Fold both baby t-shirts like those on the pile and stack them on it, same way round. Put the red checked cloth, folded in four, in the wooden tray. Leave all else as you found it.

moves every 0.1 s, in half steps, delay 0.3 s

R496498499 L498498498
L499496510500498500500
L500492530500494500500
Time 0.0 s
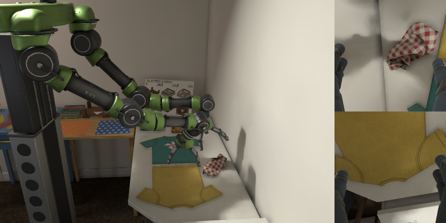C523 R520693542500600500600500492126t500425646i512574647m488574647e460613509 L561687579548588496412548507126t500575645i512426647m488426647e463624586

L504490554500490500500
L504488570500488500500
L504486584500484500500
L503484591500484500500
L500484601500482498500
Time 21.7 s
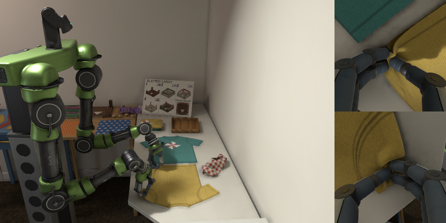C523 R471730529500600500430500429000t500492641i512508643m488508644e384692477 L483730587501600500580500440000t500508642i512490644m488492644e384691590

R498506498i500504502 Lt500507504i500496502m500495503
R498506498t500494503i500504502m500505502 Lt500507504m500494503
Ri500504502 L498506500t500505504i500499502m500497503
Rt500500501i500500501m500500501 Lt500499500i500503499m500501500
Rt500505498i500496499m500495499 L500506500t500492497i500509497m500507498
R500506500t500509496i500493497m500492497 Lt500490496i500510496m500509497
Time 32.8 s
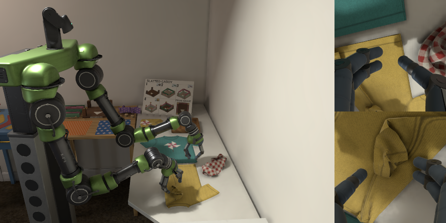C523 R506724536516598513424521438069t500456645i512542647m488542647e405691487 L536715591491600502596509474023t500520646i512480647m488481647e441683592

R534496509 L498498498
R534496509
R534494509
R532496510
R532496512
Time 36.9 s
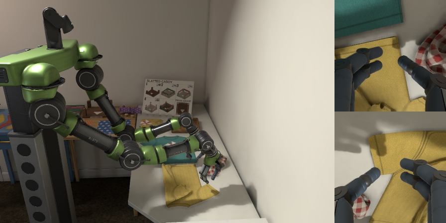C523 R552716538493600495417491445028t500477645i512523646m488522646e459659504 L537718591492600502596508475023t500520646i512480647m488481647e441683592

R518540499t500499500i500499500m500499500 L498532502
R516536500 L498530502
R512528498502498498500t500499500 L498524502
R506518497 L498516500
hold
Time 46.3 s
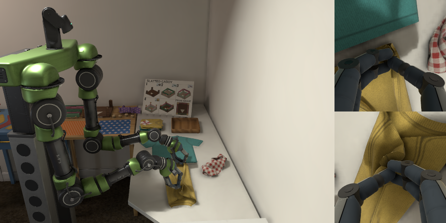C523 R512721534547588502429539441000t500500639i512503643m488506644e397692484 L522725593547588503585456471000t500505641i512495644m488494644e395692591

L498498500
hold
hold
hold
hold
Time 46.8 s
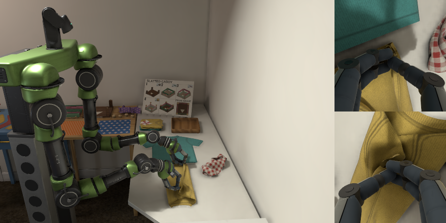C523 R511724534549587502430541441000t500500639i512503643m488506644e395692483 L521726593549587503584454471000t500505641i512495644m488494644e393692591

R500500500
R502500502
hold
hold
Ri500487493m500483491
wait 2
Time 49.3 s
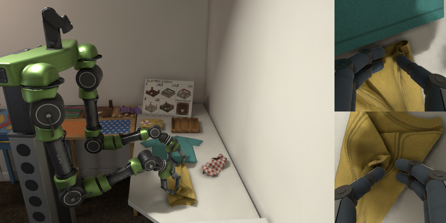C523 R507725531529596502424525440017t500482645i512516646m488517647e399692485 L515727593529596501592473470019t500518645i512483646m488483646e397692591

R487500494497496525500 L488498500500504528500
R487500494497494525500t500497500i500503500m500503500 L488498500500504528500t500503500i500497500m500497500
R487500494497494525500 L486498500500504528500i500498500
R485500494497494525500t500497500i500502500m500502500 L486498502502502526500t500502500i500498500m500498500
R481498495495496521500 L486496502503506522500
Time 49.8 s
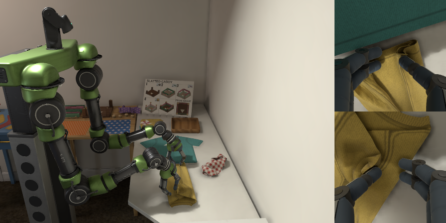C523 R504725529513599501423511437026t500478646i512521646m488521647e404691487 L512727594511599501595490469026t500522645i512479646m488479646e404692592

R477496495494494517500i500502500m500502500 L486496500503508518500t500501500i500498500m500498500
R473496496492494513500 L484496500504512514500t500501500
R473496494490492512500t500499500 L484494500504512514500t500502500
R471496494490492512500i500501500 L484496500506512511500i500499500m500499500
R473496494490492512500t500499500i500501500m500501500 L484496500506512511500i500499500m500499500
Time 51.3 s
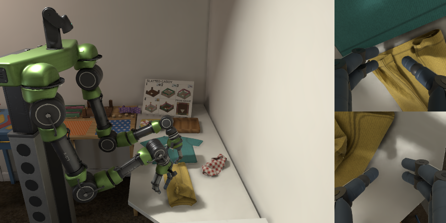C523 R492720527488599488431483430034t500473646i512525646m488525647e411690489 L505722594484598508588517456034t500526645i512475646m488475647e416691592

R490462497 L493460497
R490468497 L493466497
R494478499 L495478497
hold
hold
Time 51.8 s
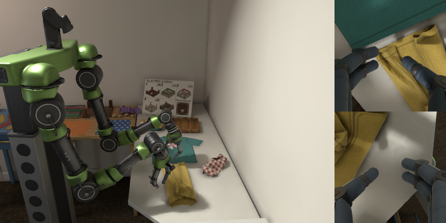C523 R490712527488599488431483430034t500473646i512525646m488525647e412690490 L504713594485599508588517456034t500526645i512475646m488475647e418690593

L498498500
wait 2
R503500493502498498500 L502500486500504500500
R508502489503494495500t500501500 L508500471500508500500
R516506484505490493500 L514500456500512500500
R521508479505488491500m500499500 L519500447498514500500
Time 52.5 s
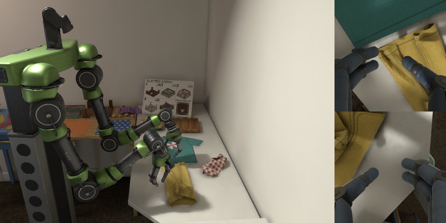C523 R489710527488599488431483430034t500473646i512525646m488525647e412689490 L504711594484598508588517456034t500526645i512475646m488475647e419690593

R523510477507486489500t500501500i500499500 L520502441498516500500
R527510474507484489500i500500501 L521504434498518500500t500499500m500501500
R527510474508482489500t500504499i500497500m500497499 L522504430498520498500
R528510472508482487500t500501500i500499500m500499500 L526502426496522499500
R528512472508482487500i500498500m500499500 L527502421496522499500i500501500
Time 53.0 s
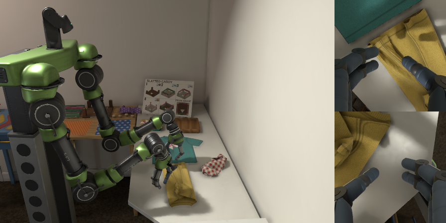C523 R493711524493599490435488425033t500474646i512525646m488525647e412690489 L507712586485598508584517449034t500526645i512475646m488475647e422690591

R528512472508482487500t500500501i500499500 L529504417496522501500i500501500
R527510474507484489500m500499500 L528504415496524501500
R525510474507486489500t500501500i500499500 L528504413496524501500
R521508479507488491500 L530504413496524499500t500499500i500501500m500501500
R518506481505488491500 L530504413496524499500
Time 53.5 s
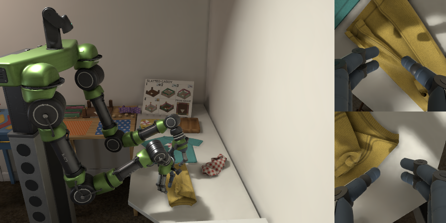C523 R499714518502600496444497417030t500476646i512523647m488523647e410690486 L512713571486599509576516437033t500525645i512475646m488476647e427688588

R510504488 L530504413496524499500
L530502413496526501500
R502500498 L530504413496524501500
L530504415496524499500
L527504417496522499500
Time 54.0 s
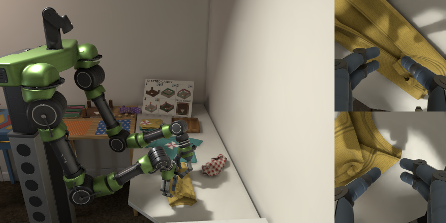C523 R504716514508600500452504413028t500477646i512522647m488523647e410690485 L519714553487599509564515425031t500525645i512476646m488476646e435685582

L527502421496522499500
L526502426498522500500t500496499i500503499m500503499
L524502428498520500500t500499500i500499500m500499500
L523502434498518498500t500497499i500502499m500502499
L520502439496516499500t500501501i500499501m500499501
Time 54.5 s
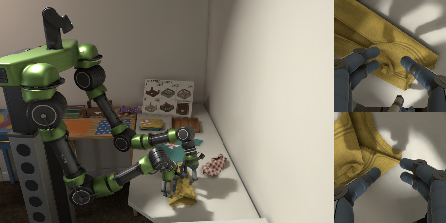C523 R504716514509600500452504412028t500477646i512522647m488523647e411690485 L525715536488599509551513415031t500524645i512477646m488477646e444680575

L517502447496516499500t500497500i500502500m500502500
L514502454496514501500t500495498i500504499m500504499
L510500468t500501500i500501500m500501500
hold
Lm500498501
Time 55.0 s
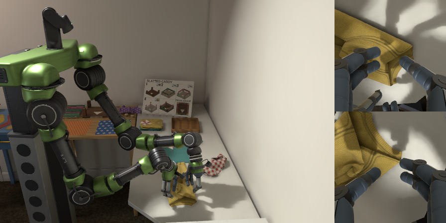C523 R504716514509600500452504412028t500477646i512522647m488523647e411690485 L530716523489599509539512409028t500522645i512477646m488477646e451674569

L498498500
hold
hold
hold
hold
L498498502
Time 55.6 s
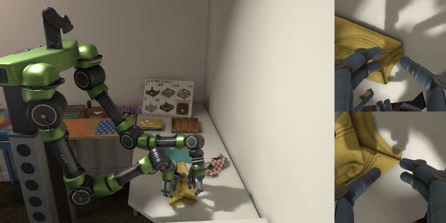C523 R504716514509600500452504412028t500477646i512522647m488523647e410690485 L531716519490599508535511407028t500523645i512479646m488478647e453672567

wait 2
R503498520498500502500 L509496521
R509500537496500503500 L520494540
R514500553492500503500 L528492555
R516502556493500505500 L531492558
R516500558491502505500 L531490560
R514500557493502505500 L531490560
R514500559492500503500 L531490560500500498500
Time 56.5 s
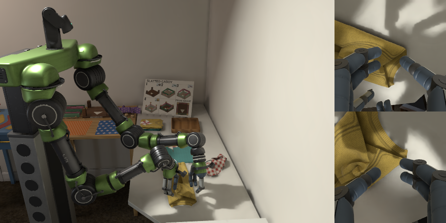C523 R505716518508600498452502412028t500477646i512522647m488523647e413689486 L534715523490599508535511407028t500523645i512479646m488478647e454671568

R514502557492500503500 L531492558
R516500558490500503500 L531492558
R514502555493500505500 L530492556
R512508541494500503500 L522496543
R507518521 L514502526
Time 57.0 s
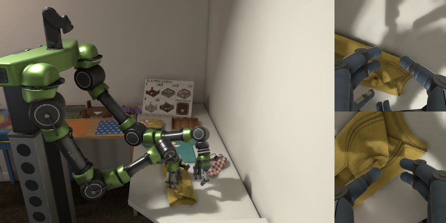C523 R509716530504600492452495413028t500477646i512522647m488523647e420687491 L540714535490599508535511407028t500523645i512479646m488478647e458670573

R501524510 L506506511
R500528502 L503508506
R500528502 L503508506
R500528500 L503508504
R494520489 L497508492
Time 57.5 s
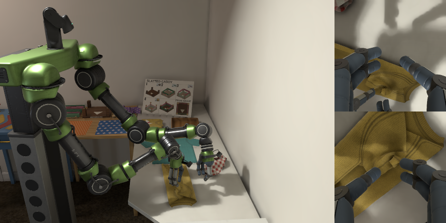C523 R511719537502599488452491413028t500477646i512522647m488522647e425685496 L545714543490599508535511407028t500523645i512479646m488478647e461668576

R488510475 L491506479
R483504464 L485504468
R480500458 L485502464
R480500458 L484502462
R480500458 L485504464
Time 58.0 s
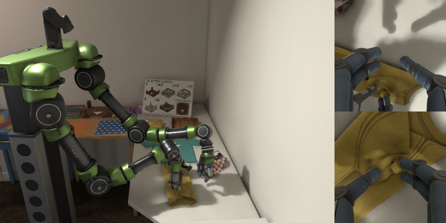C523 R511724536502599488452491413028t500477646i512522647m488522647e423686495 L545716543490599508535511407028t500523645i512479646m488478647e461668576

R478500461 L481504466
R477500463 L477504467
R477500463 L475504467
R477500465 L475504467
R475500465 L473504467
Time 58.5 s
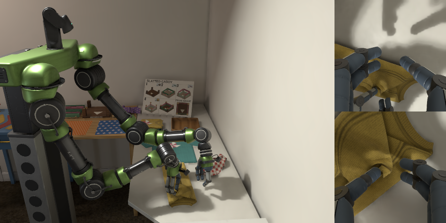C523 R507724528502599489452491413028t500477646i512522647m488522647e418688491 L543717536490599508535511407028t500523645i512479646m488478647e459669573

R477498465 L473504467
R484496472504500499500 L476504471
R493492479506500497500 L480504473
R500490484509500495500 L482506474
R502488488509500495500 L482506474
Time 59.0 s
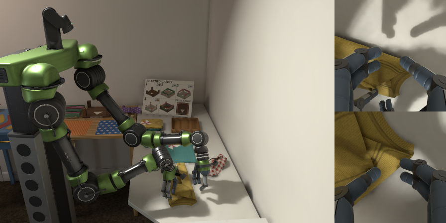C523 R503724520502599489452491413028t500477646i512522647m488522647e413689488 L538718529490599508535511407028t500523645i512479646m488478647e456671571

R502486488511500494500 L482506474
R504486487511500494500 L482506474
R502486488511498492500 L482506476
R503488490509498493500 L482506476
R501492492 L488504484
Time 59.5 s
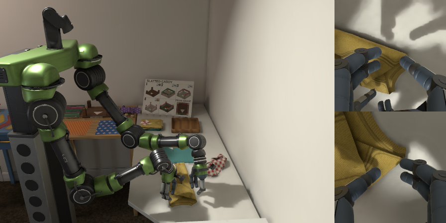C523 R503723517505600494452497413028t500477646i512522647m488522647e410690486 L534719523490599508535511407028t500523645i512479646m488478647e454672569

R499494496504500497500
hold
hold
L498498500
hold
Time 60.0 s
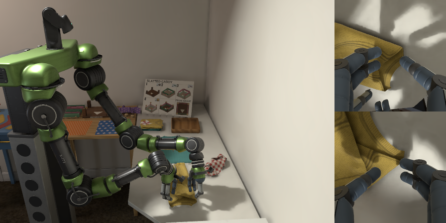C523 R503721515509600500452505412028t500477646i512522647m488522647e408691485 L532721519490599508535511407028t500523645i512479646m488478647e453672567

R500504500 L498502498
R500512498 L497510496
R499522494 L497520494i500499500
R499528492 L497528492
R499532490 L497532492
R499530492 L497530492
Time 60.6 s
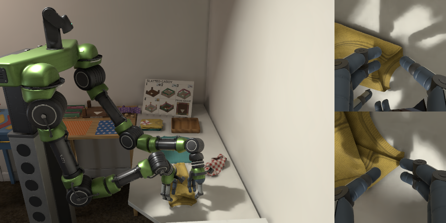C523 R504722515509600501452505412028t500477646i512522647m488522647e408691484 L532722519490599508535511407028t500523645i512479646m488478647e453672567

R499522494500500500500 L497524492
hold
R498506498
hold
hold
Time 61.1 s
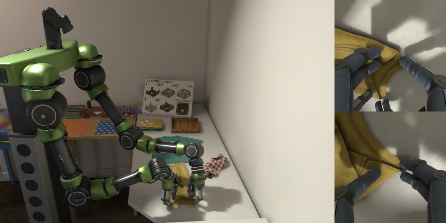C523 R504727513509600501452505412028t500477646i512522647m488522647e407691484 L531728517490599508535511407028t500523645i512478646m488478647e452672566

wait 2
R498500500 L498502502
R498502502 L498504502
R498504502 L496506503
R498504502 L496508503
R498504500 L496508501
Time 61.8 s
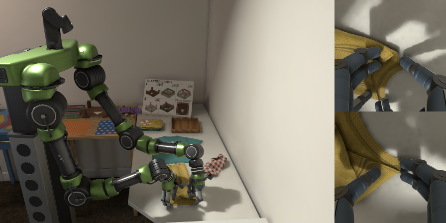C523 R504728513509600501452505412028t500477646i512522647m488522647e407691484 L531728517490599508535511407028t500523645i512478646m488478647e452672566

R498506500 L498508500
R500506500 L496510503
R500506500t500499500 L496508503i500500501
hold
L498506502t500502501
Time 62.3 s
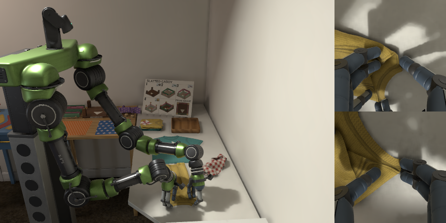C523 R504729513509600501452505412028t500477646i512522647m488522647e406691484 L531729517491599507535510407028t500522645i512478646m488478647e452672566

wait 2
R500504502t500505499i500496499m500497500 L497506505t500497499i500503499m500503499
R501504504t500511497i500491498m500492498 L495506507t500493498i500507498m500507498
R501504506t500519493i500485495m500486496 Lt500485495i500512496m500512496
R501502506t500525488i500480492m500480492 L495504509t500479491i500518494m500517494
R501500506t500520491i500483494m500483494 L495502507t500477489i500520493m500519493
R503500508t500511496 L495500507i500516494m500515494
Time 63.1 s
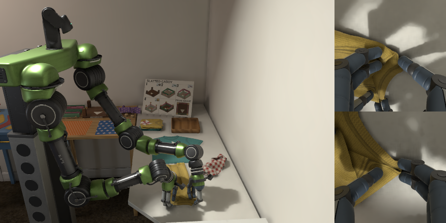C523 R504729513509600501452505412018t500483644i512517646m488518645e407691484 L531729518491599508535511407020t500519644i512481645m488482645e452672567

Rt500508498i500492498m500491498 L495500507t500487494i500513496m500512496
R503502508t500509497i500491497m500489497 L495502509m500512496
R503502508t500510496i500490496 L495504509t500486493i500513495m500513495
R503504508t500512494i500488495m500487495 L495504509t500485492i500514494
R501506508t500513493i500487494m500486494 L495506509t500484492i500514494m500514494
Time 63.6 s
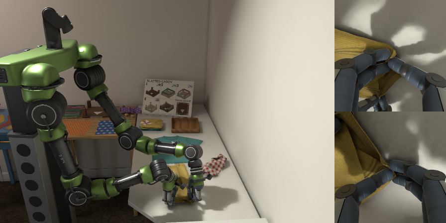C523 R505730514509600501452505412000t500496640i512507643m488509644e407691484 L531730519490599508535511407000t500506639i512492643m488493642e451673567

R501506508t500514492i500485493m500484493 L495506509
R501504508t500516491m500483492 L495506511i500514494
R503504506i500484493 L495506511t500483491
Ri500484492 Li500515493
Rt500516491
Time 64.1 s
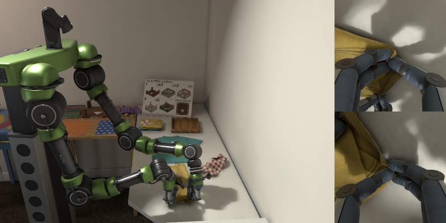C523 R505730516509600501452505412000t500496640i512507644m488509644e408691484 L530730520491599508535510407000t500506640i512493643m488494643e451674568

Lm500514493
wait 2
R499496504 L497498507
R499486506 L497488508
R497476510 L495478511
R497466510 L496468513
R496462513 L496462513m500515493
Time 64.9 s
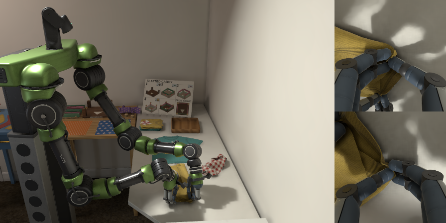C523 R506730516509600501452505412000t500496640i512506644m488509644e409690485 L530730521491599508535511407000t500506640i512493643m488494643e450674569

R496458515 L496458515
R495458519 L496458517i500516493
R495456521498500500500m500483492 L497456519498500500500t500483491
R495454523 L495456523494500501500
R495454525496500499500 L496454527492500501500t500482490
